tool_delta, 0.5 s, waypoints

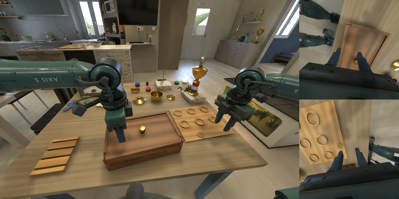R 309 334 298, 0 100 -1, 23 -1 -97, 38. L -97 295 228, 0 100 0, -24 0 97, 50. Base. Camera 486, 0 57 82, 100 0 0

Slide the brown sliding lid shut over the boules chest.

done
